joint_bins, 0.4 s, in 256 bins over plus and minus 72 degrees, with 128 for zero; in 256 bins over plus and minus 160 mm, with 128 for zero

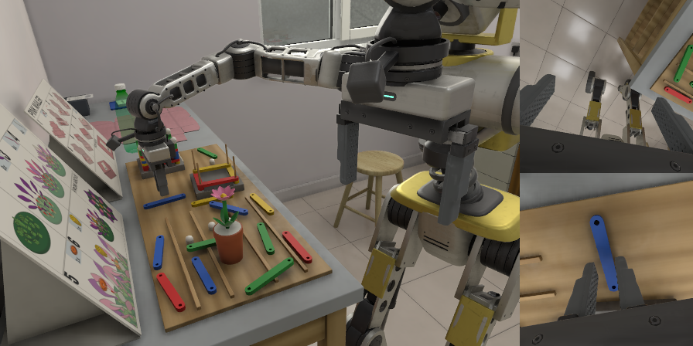R joints 106 65 -118 76 -80 80 20, 470 -465 938, 0 0 -100, -21 -98 0, 21. L joints 129 31 -109 88 -57 94 -127, 447 140 1153, 0 0 -100, 0 -100 0, 110. Torso joints 411. Base. Camera 770 340 1355, -54 -72 -43, -78 62 -7

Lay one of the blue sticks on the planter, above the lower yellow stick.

124 127 128 127 128 124 128 50 128 128 128 128 128 128 128 255 128 128 128 128
